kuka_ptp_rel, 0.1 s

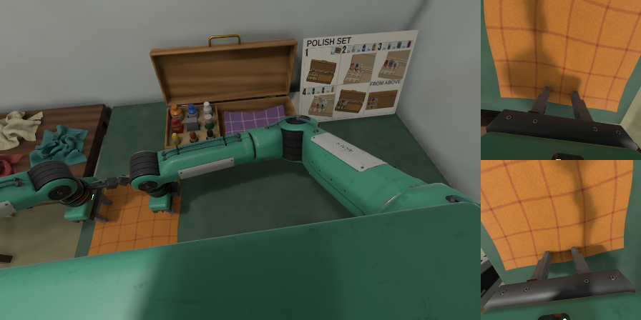R joints 61 -5 -93 94 61 -91 12, 378 172 794, 0 0 -100, 100 -5 0, 42. L joints 68 78 -101 126 65 -67 -38, 380 376 794, 0 1 -100, -100 3 0, 44. Torso joints 639. Base. Head -8 58. Camera 122 -7 1415, 52 -7 -85, -14 -99 0

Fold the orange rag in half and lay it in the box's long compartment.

R: GRIP(32.5)
L: PTP_REL {A1 0.00, A2 -0.09, A3 0.01, A4 -0.08, A5 0.09, A6 -0.13, A7 0.00}
L: GRIP(34.4)
